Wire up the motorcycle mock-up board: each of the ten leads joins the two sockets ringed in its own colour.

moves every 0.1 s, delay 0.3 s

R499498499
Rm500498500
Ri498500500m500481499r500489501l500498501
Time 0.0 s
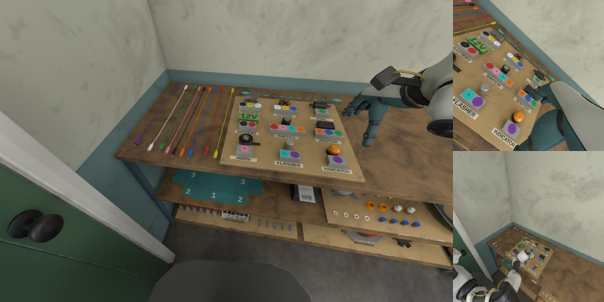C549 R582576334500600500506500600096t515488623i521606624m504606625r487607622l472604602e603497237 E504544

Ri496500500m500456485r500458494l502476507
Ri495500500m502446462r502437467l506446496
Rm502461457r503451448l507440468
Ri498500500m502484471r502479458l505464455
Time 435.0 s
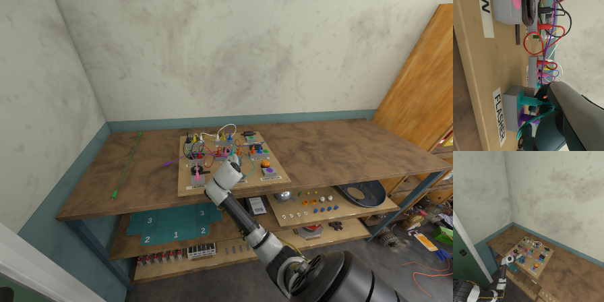C536 R517631389562567540449496586025t516520607i517575608m506544573r490540565l478540556e544631292 E459534

R489461491r500500499l500500501
R491459493t500501500
R493458495m500500499l501500501
R495463496
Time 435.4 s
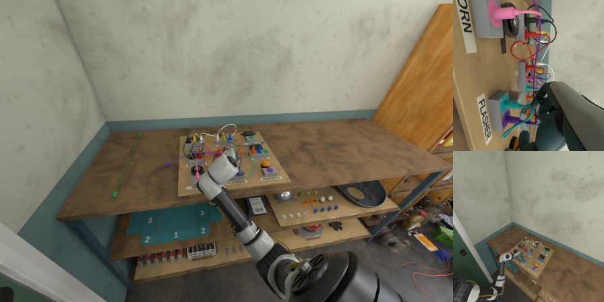C536 R513620387562567540449496586027t516518607i516575608m506543575r490541567l478540558e536631295 E459534

R498476497
R500490498l500499501
hold
hold
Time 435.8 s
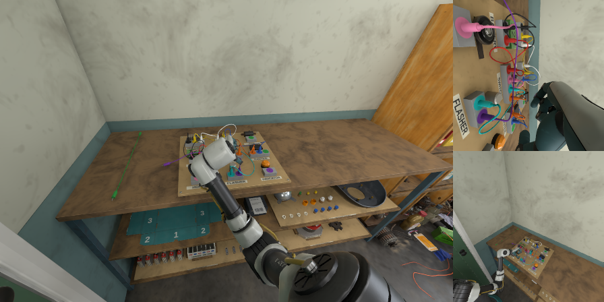C536 R511606385562567540449496586026t516518607i516575608m506543574r490540566l479540559e528627301 E459534

B500500499
B504498490
B511496473
B518493456
B523491445
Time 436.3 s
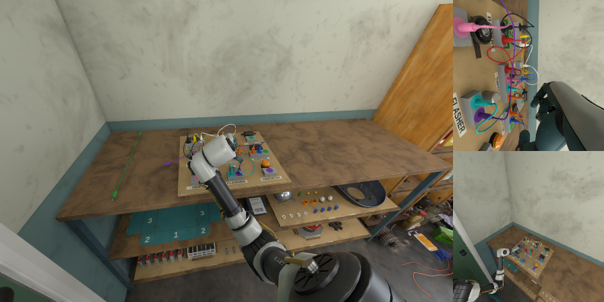C536 R511606385563567540449496586026t516518607i516575608m506543574r490540566l479539560e529627302 E459534

B524490441
B522490444
B518492456
B511496472
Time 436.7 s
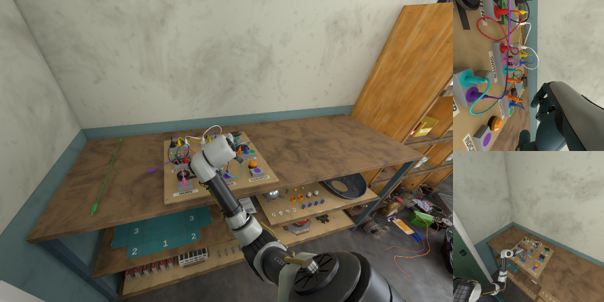C536 R512606386563567540449496586026t516518607i516575608m506543574r490540566l479539560e530627303 E459534

hold
hold
hold
hold
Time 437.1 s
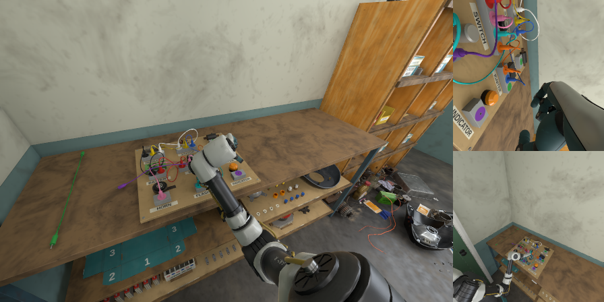C536 R512606385562567540449496586026t516518607i516575608m506543574r490540566l479539560e528627300 E459534

hold
hold
hold
hold
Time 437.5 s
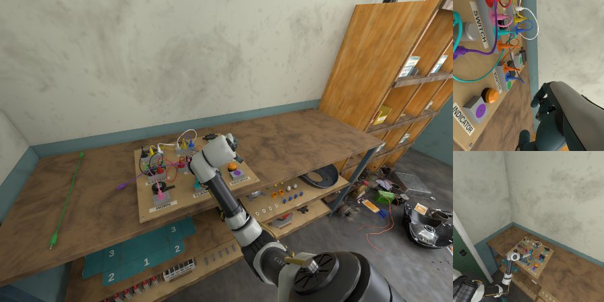C536 R512606386563567540449496586026t516518607i516575608m506543574r490540566l479539560e528627302 E459534

E501500
E514500
E541500
E570499
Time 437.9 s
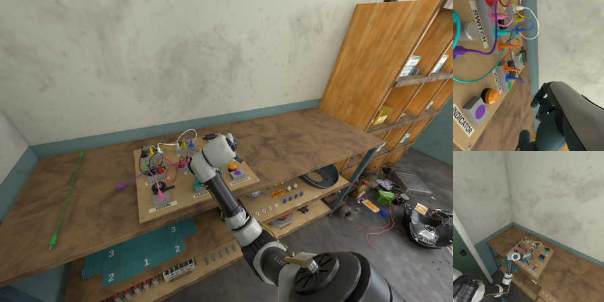C536 R512606385563567540449496586026t516518607i516575608m506543574r490540566l479539560e528627301 E459534

E586499
E579499
E553499
hold
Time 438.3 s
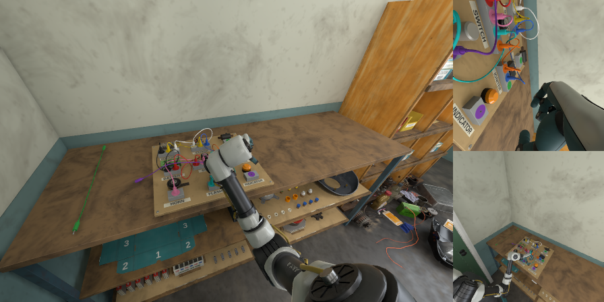C536 R541606380569567528465496594026t516518607i516575608m506543574r490540566l479539560e541627294 E470534

hold
hold
hold
hold
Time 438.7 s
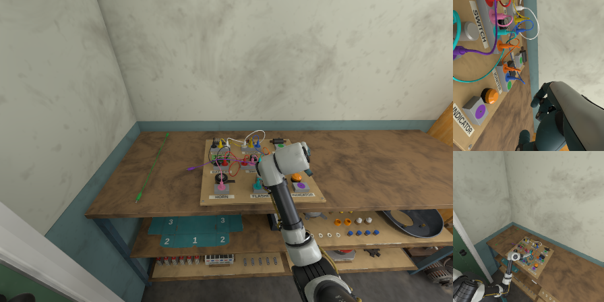C537 R574606366573567512488496599026t516518607i516575608m506543574r490540566l479539560e556627283 E483533

hold
R483501513500498506500t501505500i501495500
R467503527499496513500
R458503532499495515500i501495500
R458502530499495515500i500495500
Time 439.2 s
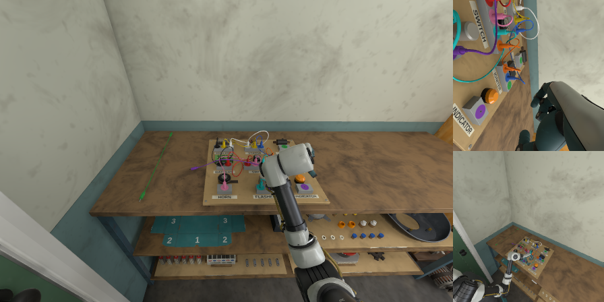C537 R573606368571569512487496599025t516519607i516574608m506543574r490540566l479539560e553626284 E483533

R458501528499495515500i500496500
R457499527499495514500t500503500
R456499525498495513500t500504500
R454498524498495513500t500501499i501498499r500500499l500500499
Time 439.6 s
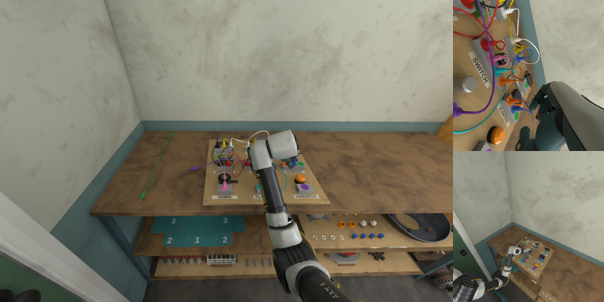C537 R555609382553583515482495598017t517523607i517567608m506543574r490540566l479539560e540621294 E483533

R454498523498495514500t500504498i501494498m500500498r500500497l500501498
R453497522498495513500t500501499i500498499m500501500r500500499l500501500
R453496520498495513500i499502501m500500501r500500501
R451496518498495513500t500499501
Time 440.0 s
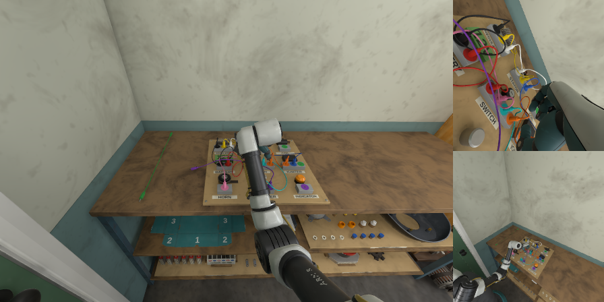C537 R532609394533593514475494597011t517528606i518563606m506543573r490540565l478539558e529613301 E483533

R451497517497495513500
R451498515497495512500
R450499513497495512500
R450502511497496513500
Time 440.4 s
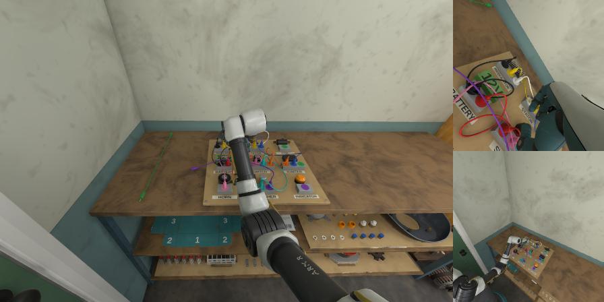C537 R514609401516598512470493595012t517527606i517566608m507543574r490540566l478540560e520603306 E483533

R450506509496496513500
R452511506495496512500
R455520503494496511500
R460528499494497511500
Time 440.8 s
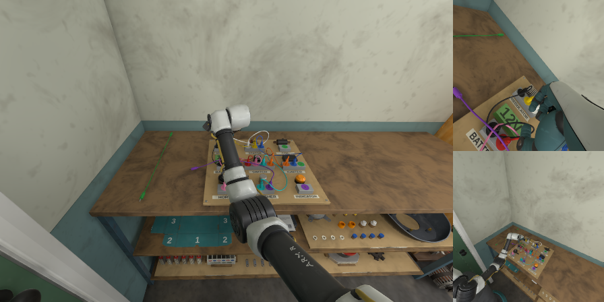C537 R492611407498600506465493594013t517527606i517566608m507543574r490540566l478540560e514595309 E483533

R466536495494499510500
R473541493494500508500
R480539491494500506500
R485532491495500505500
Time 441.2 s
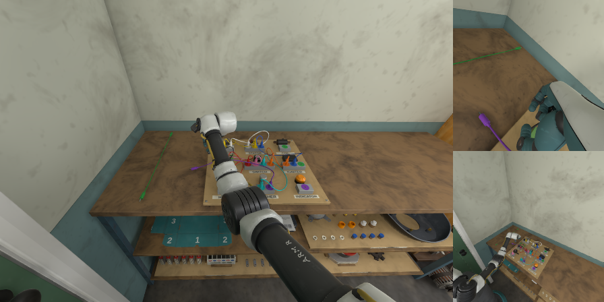C537 R473625406480598495462497593013t517527606i517566608m507543574r490540566l478540560e510590310 E483533

R492518494
R497505497
hold
R500498498
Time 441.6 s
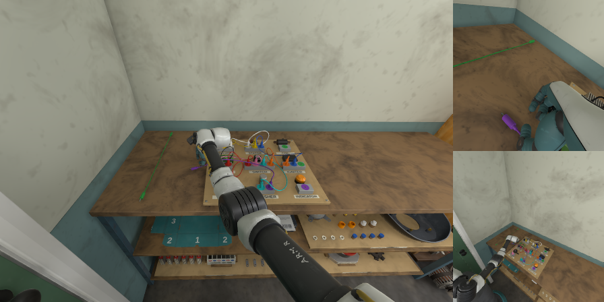C537 R467636404475596489462501593013t517527606i517566608m507543574r490540566l478540560e509590309 E483533

R499499498500499500500t500498500i500502500
R496501495501495498500
R493503493503490496500
R490505491504488494500
R490505491503489494500
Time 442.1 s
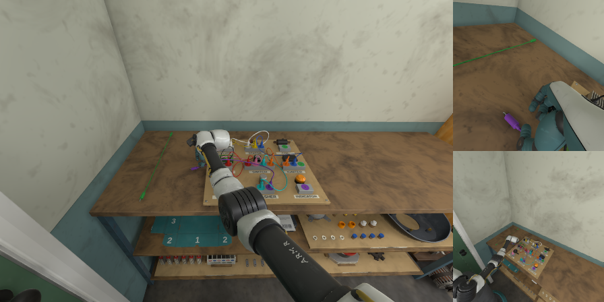C537 R467637404475596489461500592014t517526606i517567608m507543574r490540566l478540560e508589309 E483533

R494509494502493497500
R498513497501497499500
R500512498
R500506498
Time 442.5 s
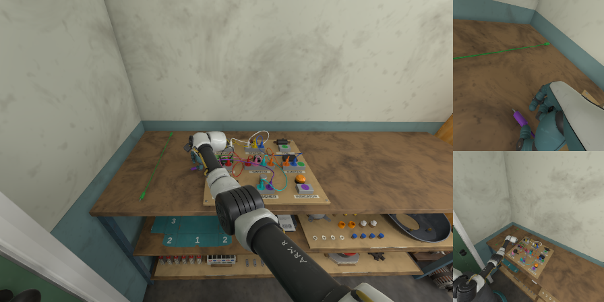C537 R464640401485598490447500585015t517525606i517568608m507543574r490540566l478540560e506587309 E483533

hold
R500499498
hold
hold
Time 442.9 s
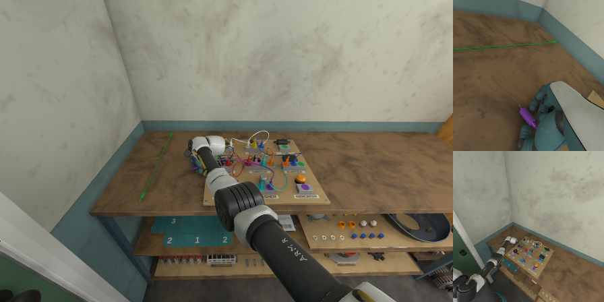C537 R464645401485598490446500584015t517525606i517568608m507543574r490540566l478540560e506586310 E483533

hold
hold
R500498497
hold
hold
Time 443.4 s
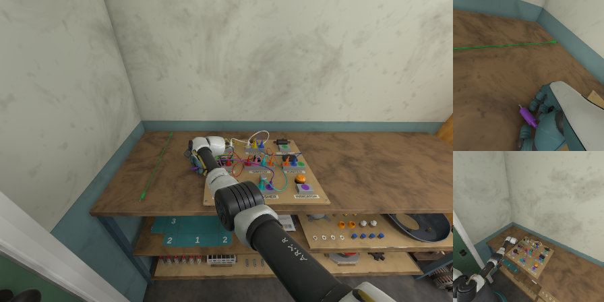C537 R464645401485598490446500584015t517525606i517568608m507543574r490540566l478540560e507586310 E483533

R500498497
hold
hold
Rt500505500i500495500
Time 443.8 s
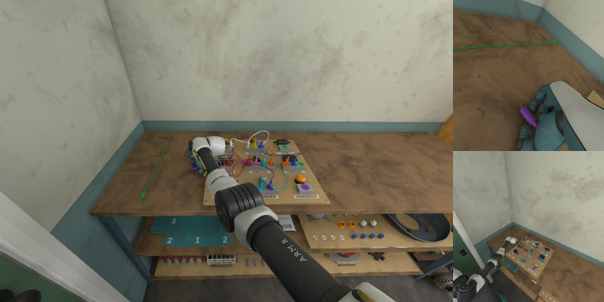C537 R464645401485598490446500584015t517525606i517568608m507543574r490540566l478540560e507587309 E483533

hold
Ri500495500
Ri501495500
Rt500501500i500495500
